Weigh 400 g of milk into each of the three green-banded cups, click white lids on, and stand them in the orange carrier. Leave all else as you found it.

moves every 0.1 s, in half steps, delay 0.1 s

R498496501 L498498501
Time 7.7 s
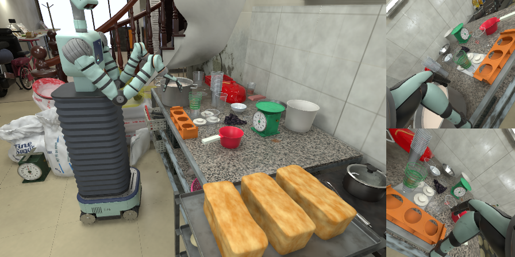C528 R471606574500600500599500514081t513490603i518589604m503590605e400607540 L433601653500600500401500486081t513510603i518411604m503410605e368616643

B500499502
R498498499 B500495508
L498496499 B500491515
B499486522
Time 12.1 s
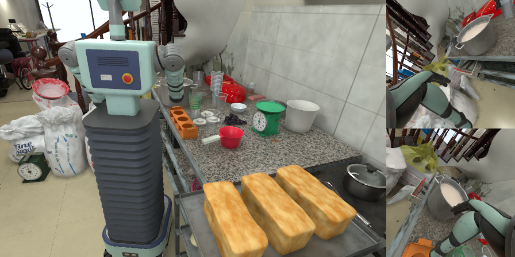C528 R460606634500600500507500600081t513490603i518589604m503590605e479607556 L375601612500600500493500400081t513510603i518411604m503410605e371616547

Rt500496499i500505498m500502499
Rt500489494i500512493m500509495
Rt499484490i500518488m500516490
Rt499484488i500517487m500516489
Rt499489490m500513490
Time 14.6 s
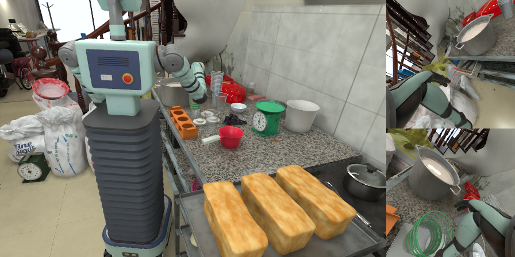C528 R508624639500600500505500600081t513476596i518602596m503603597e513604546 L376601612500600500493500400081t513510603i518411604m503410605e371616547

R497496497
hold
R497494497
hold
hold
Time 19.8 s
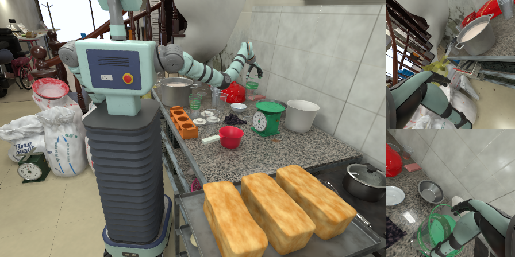C528 R603589598498600500594502535081t512491603i517589603m503588605e542579537 L376601612500600500493500400081t513510603i518411604m503410605e371616547

R593510436499536498500
R573508447499530498500
R550504462499520496500
R523500479499510496500
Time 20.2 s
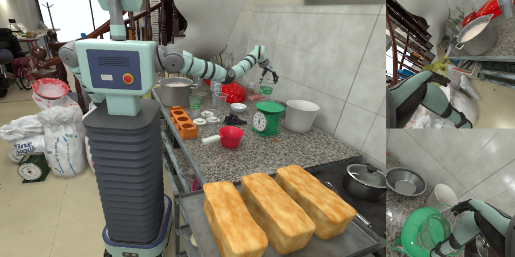C528 R621592586498600501599502512081t512491603i517589603m503588605e546571535 L376601612500600500493500400081t513510603i518411604m503410605e371616547

R504498493
hold
Rt501512503i500492502
R498498499499500498500
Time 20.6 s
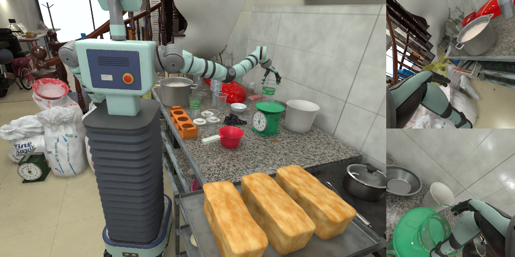C528 R623592585499600500600501509081t512491603i517589603m503588605e546569535 L376601612500600500493500400081t513510603i518411604m503410605e371616547

R498506499
R498514501499500498500
R498518501
R496516499
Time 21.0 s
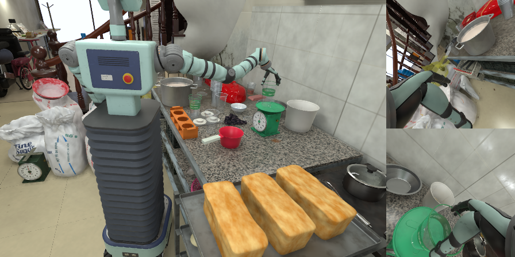C528 R624595585500600500600500509081t512490603i518588603m503588605e546570535 L376601612500600500493500400081t513510603i518411604m503410605e371616547

R495508497
hold
hold
hold
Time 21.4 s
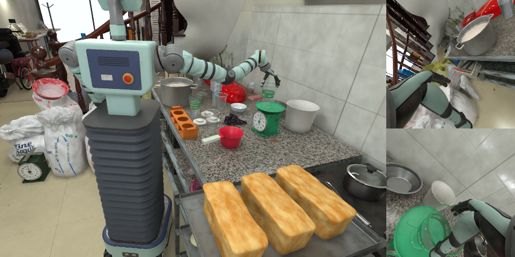C528 R623597585500600500600500509081t512490603i518588603m503588605e546571534 L376601612500600500493500400081t513510603i518411604m503410605e371616547

hold
Rt500507502i500496501m500497501
Rt500501500i500499500m500499500
Rt500499500i500501500m500501500
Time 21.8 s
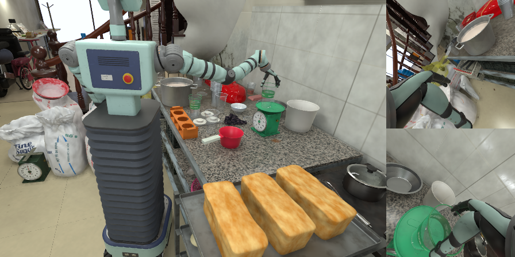C528 R623597585500600500600500509081t512489603i518589603m503588605e546571534 L376601612500600500493500400081t513510603i518411604m503410605e371616547

Rt500499499i500502499m500502500
Rt500499499i500502499m500503500
Rt500498499i500502498m500503499
Rt501492495i500510494m500510494
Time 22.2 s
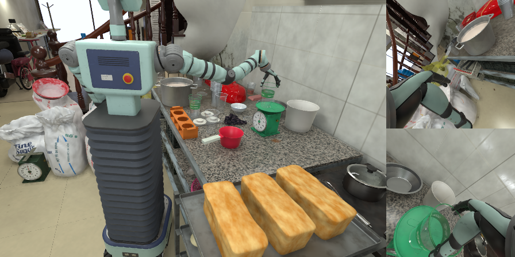C528 R623597585500600500600500509081t512487602i518591602m503591605e546571534 L376601612500600500493500400081t513510603i518411604m503410605e371616547

Rt501490495i500512493m500510493
Rt500492495
Ri500503498
Ri500499501
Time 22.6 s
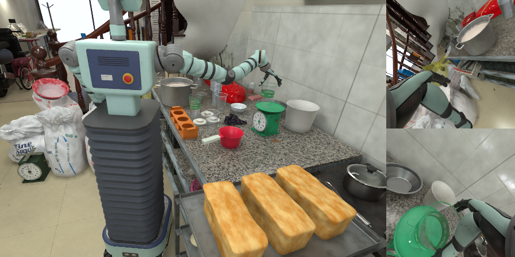C528 R623597585500600500600500509081t513478597i518602596m503601598e546571534 L376601612500600500493500400081t513510603i518411604m503410605e371616547

hold
hold
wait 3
R498486499
R498470499
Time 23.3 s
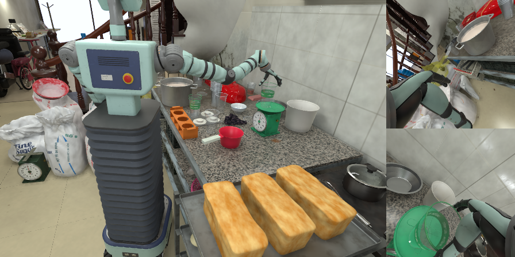C528 R623597585500600500600500509081t513477596i518601597m503601598e546571534 L376601612500600500493500400081t513510603i518411604m503410605e371616547

R498458499
R498456499
R497464497
R497478497
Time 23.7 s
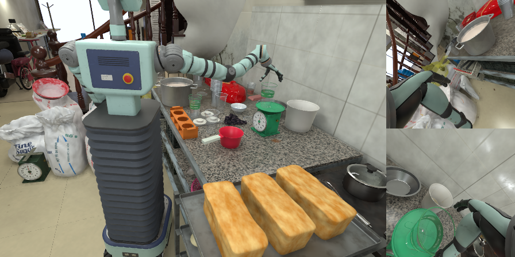C528 R624589585500600500600500509081t513477596i518601597m503601598e546568536 L376601612500600500493500400081t513510603i518411604m503410605e371616547

hold
hold
R476488504500490500500 L475496509500492500500e472500512
R453476510501478502500 L450494522500484500500e440498524
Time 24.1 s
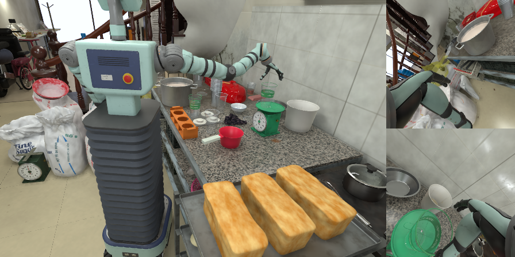C528 R623588585500600500599500510081t513477596i518601597m503601598e547567536 L375601613500600500494500400081t513510603i518411604m503410605e371616547

R432464516500468500500 L422494535500476500500e414492533
R414456521500460500500e492532486 L402492545500468500500e391484535
R407452523501454502500 L396490551502464499500e397476532
R403450524501452502500 L396490551502464499500e422474527
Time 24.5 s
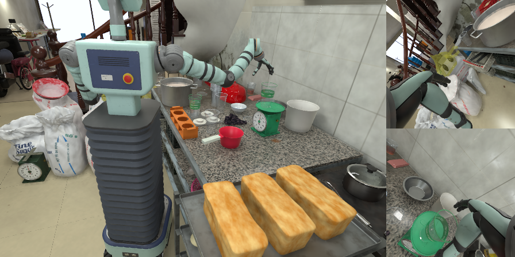C528 R608580589501600500593499536081t513477596i518601597m503601598e545574533 L357600622500600499514499401081t513510603i518411604m503410605e353614554

R403452524501452502500 L399490548502464499500e442474524
R407452523499452502500 L406490544502466501500e450472524
R409452522499454502500 L424490535502474501500
R414456521501456502500 L447494525502482501500
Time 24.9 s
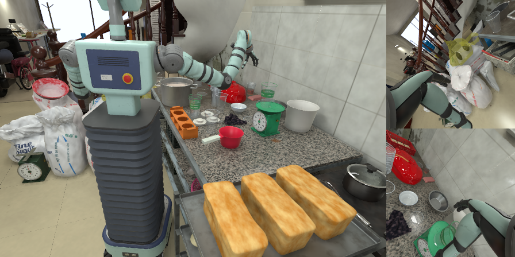C528 R587570595501600500575499567081t513477596i518601597m503601598e543578535 L336599632500600499539499408081t513510603i518411604m503410605e339608560

R432464516501466502500 L470496512502490501500
R451474511499476502500e509484495
R474484505e510486491 L499496496500500500500
R493492498501496502500
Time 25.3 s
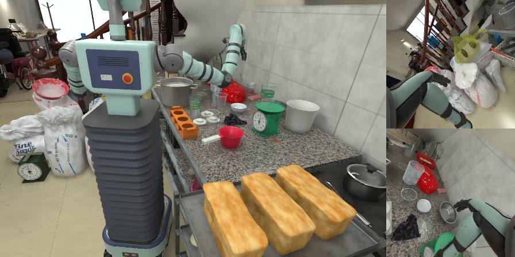C528 R574564598501600500558500582081t513477596i518601597m503601598e543577536 L331598635500600500545500411081t513510603i518411604m503410605e335605561

hold
R498498499
hold
hold
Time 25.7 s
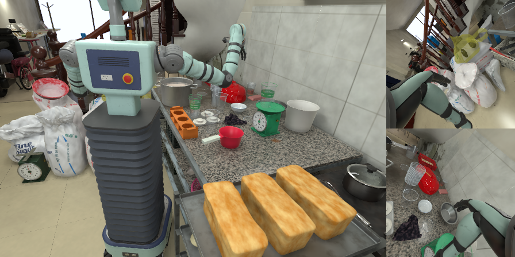C528 R574564598500600500557500582081t513477596i518601597m503601598e543576536 L331598635500600500545500411081t513510603i518411604m503410605e335605562

L497498497
R497494497
L497496497
hold
hold
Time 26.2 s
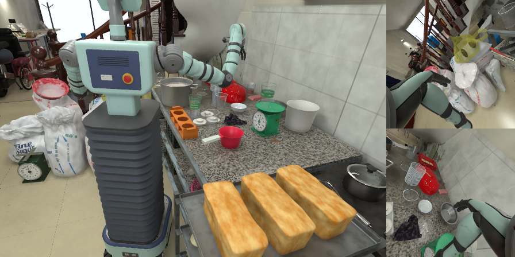C528 R573564598500600500557500582081t513477596i518601597m503601598e544576536 L331598635500600500545500411081t513510603i518411604m503410605e335605562

hold
B498500497
B493500489
R497496495 B485501478
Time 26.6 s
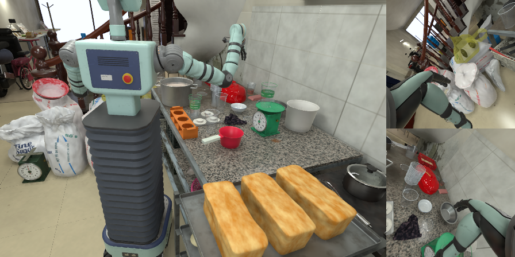C528 R574564597500600500558500582081t513477596i518601597m503601598e544576535 L332598635500600499544499410081t513510603i518411604m503410605e335605562

B477502466
B470503455
L497494488 B464504445
B459505437
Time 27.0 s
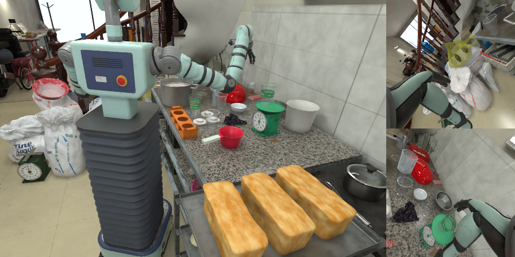C528 R581564567500600500567500574081t513477596i518601597m503601598e544576512 L345598633500600500534500406081t513510603i518411604m503410605e340606560

B454505432
B452506428
B451506425
B450506424
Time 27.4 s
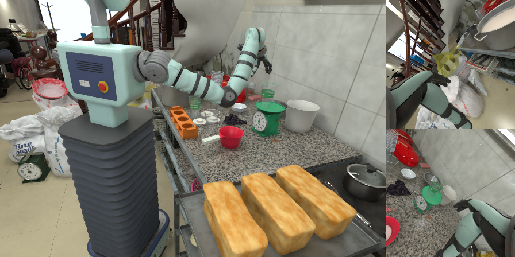C528 R585564510500600500581500558081t513477596i518601597m503601598e537576467 L368598625500600500513500401081t513510603i518411604m503410605e347606556

B451506426
B454506430
R497496503500500500500 B457505436
B462504443
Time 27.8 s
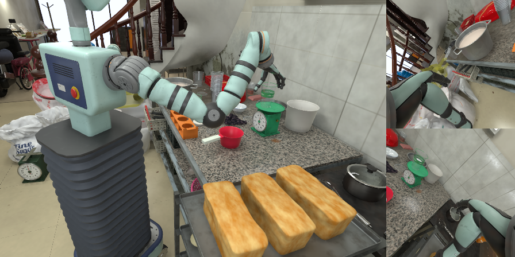C528 R577564458500600500591500541081t513477596i518601597m503601598e519576421 L387598614500600500493500400081t513510603i518411604m503410605e354605550

B468503452
B475503462
B483502473
B491501486
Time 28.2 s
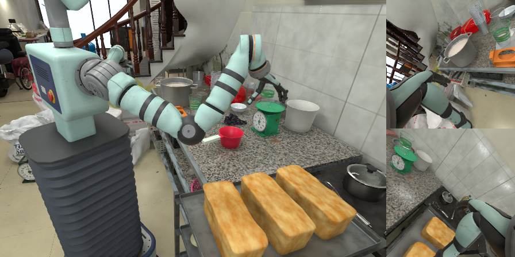C528 R563564418500600501597500526081t513477596i518601597m503601598e501576392 L401598602500600500477500403081t513510603i518411604m503410605e357605545

B497499494
B500495492
B501491483
B501486473
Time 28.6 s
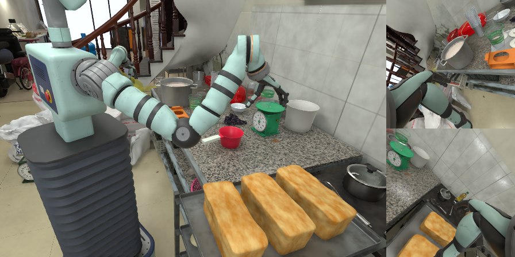C528 R562564412500600500597500523081t513477596i518601597m503601598e498576386 L406599601500600499473499404081t513510603i518411604m503410605e360605544

B501480464
B501475455
B501472447
B501468440
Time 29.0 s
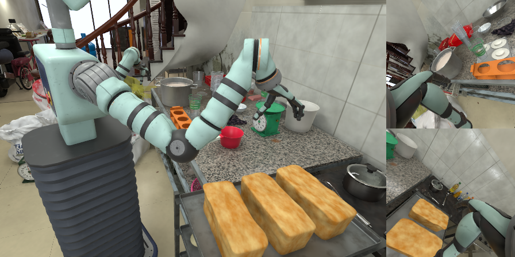C528 R562563384500600500599500511081t513477596i518601597m503601598e496576368 L431598591500600499462499408081t513510603i518411604m503410605e376606540

B501465434
B500462429
B500460426
B500459423
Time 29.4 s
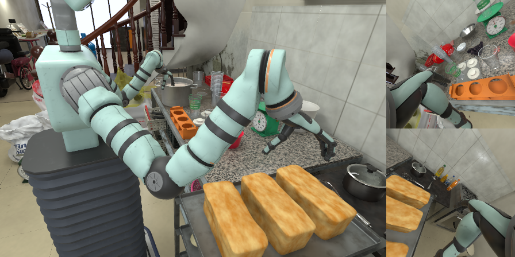C528 R556564337500600500599500490081t513477596i518601597m503601598e488576337 L470599567500600499443499418081t513510603i518411604m503410605e404606529

B500458421
B500458421
B500459423
B500460426
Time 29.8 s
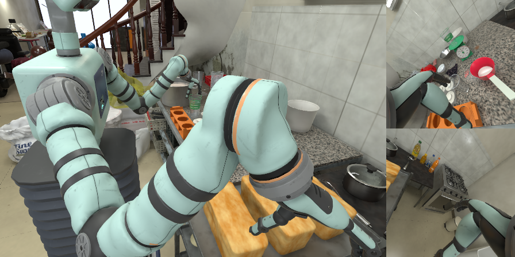C528 R536564285500600500594500466081t513477596i518601597m503601598e470576302 L508598529499600500425499434081t513510603i518411604m503410605e435606509

B500462430
B500465434
B501468440
B501472447
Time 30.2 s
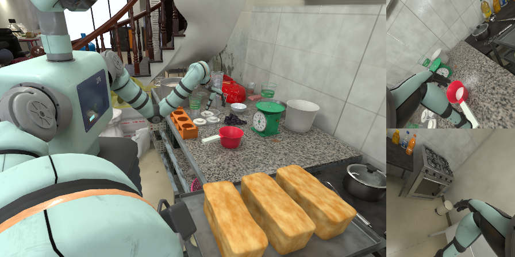C528 R508564245500600500585500447081t513477596i518601597m503601598e446576275 L533598489499600500413500451081t513510603i518411604m503410605e458606484

B501476455
B501480463
B500486473
B500491483
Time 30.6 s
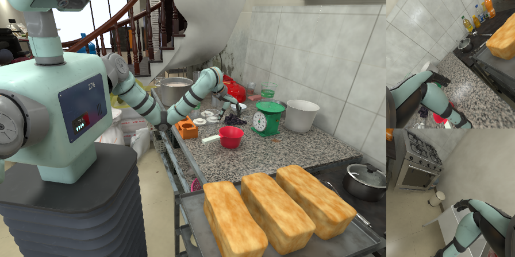C528 R487564224500600500577500436081t513477596i518601597m503601598e429576260 L544598462499600500407500463081t513510603i518411604m503410605e470605466

B500495492
B501498496
B504498495
B505497493
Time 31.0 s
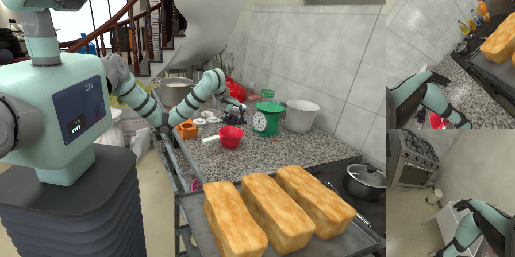C528 R482564220500600500575500434081t513477596i518601597m503601598e424576257 L546598457500600500406500465081t513510603i518411604m503410605e472605461

B504498494
hold
B501499499
B501499498
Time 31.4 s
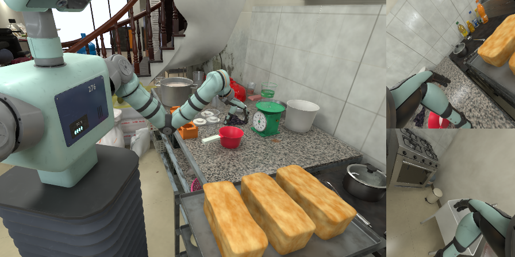C528 R482564217500600500574500433081t513477596i518601597m503601598e423576256 L549598453499600500406499467081t513510603i518411604m503410605e475605459

B501499497
B502499497
B503498496
B503497495
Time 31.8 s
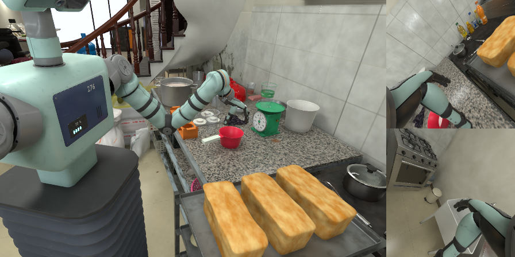C528 R481564217500600500574500432081t513477596i518601597m503601598e423576255 L549598452500600500405500468081t513510603i518411604m503410605e476606458

B503497494
B504498494
B504497494
B504497493
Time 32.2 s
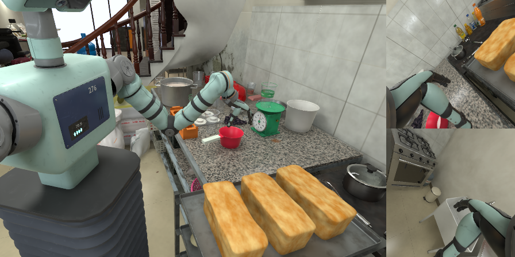C528 R479564214500600500572500431081t513477596i518601597m503601598e422576253 L552598448500600500405500469081t513510603i518411604m503410605e479606455

B504497493
B504497493
B504497494
B503498494
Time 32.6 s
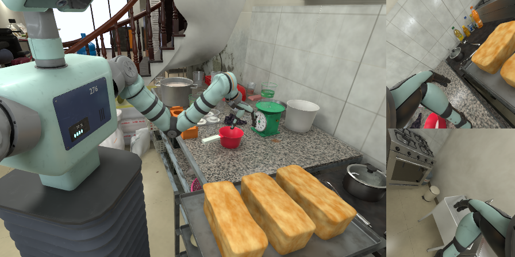C528 R477564211500600500571500430081t513477596i518601597m503601598e420576252 L555598444500600500404500471081t513510603i518411604m503410605e482605452

B503498495
B500500501
hold
hold
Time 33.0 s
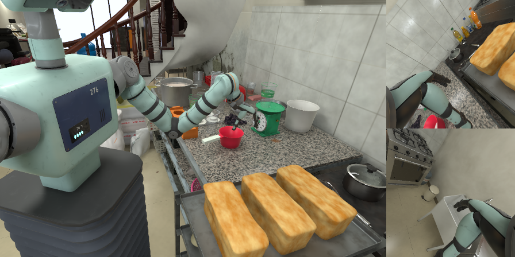C528 R477564210500600500571500429081t513477596i518601597m503601598e420576251 L556598442499600500404499472081t513510603i518411604m503410605e483606451

hold
hold
hold
hold
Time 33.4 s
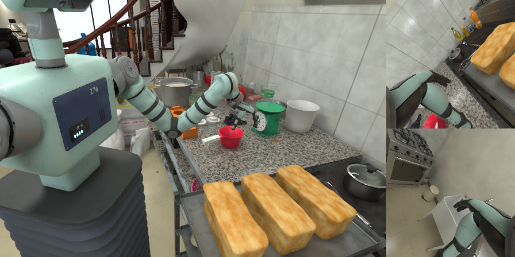C528 R477564210500600500571500429081t513477596i518601597m503601598e420576251 L555598442500600500404500472081t513510603i518411604m503410605e483605451

hold
hold
hold
hold
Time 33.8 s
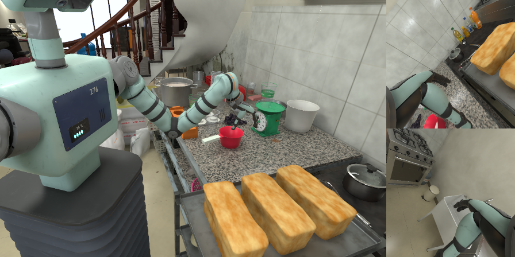C528 R477564210500600500571500429081t513477596i518601597m503601598e420576251 L555598442500600500404500472081t513510603i518411604m503410605e483606451

hold
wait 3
B499499500
B493495500
B484490500
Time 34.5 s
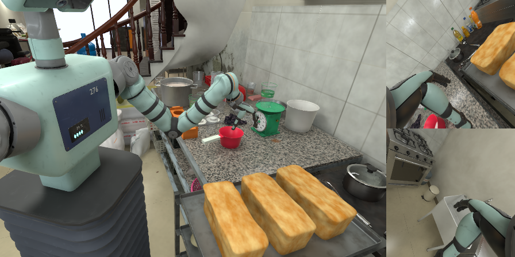C528 R477564210500600500571500429081t513477596i518601597m503601598e420576251 L555598442499600500404499472081t513510603i518411604m503410605e483605451

B480487500
B485490500
hold
B502500500
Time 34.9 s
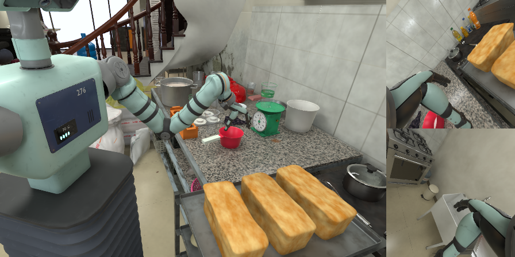C528 R467564207501600500571499429081t513477596i518601597m503601598e412576248 L546597440500600500404500472081t513510603i518411604m503410605e475606448

B506502501
B507502501
hold
B502501500
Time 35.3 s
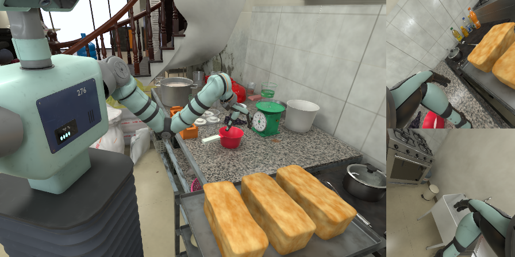C528 R471564208500600500571500429081t513477596i518601597m503601598e414576248 L549599440499600500404499472081t513510603i518411604m503410605e476605449

hold
B501500500
B502500501
B503501501
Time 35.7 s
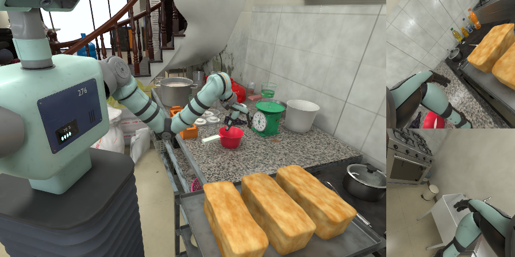C528 R470564207501600500571500429081t513477596i518601597m503601598e414576248 L549598440500600500404500472081t513510603i518411604m503410605e477606448

B504502501
B505502501
B505501500
B504501500
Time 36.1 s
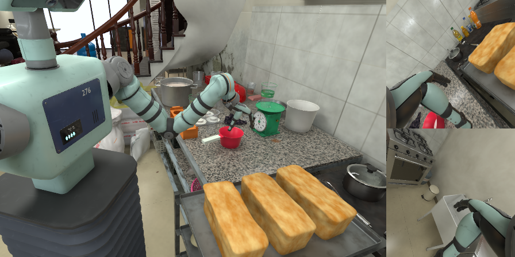C528 R474564208500600500571500430081t513477596i518601597m503601598e417576248 L552598441499600500404499471081t513510603i518411604m503410605e479605449

B504501501
B505501501
B505502501
B504502501
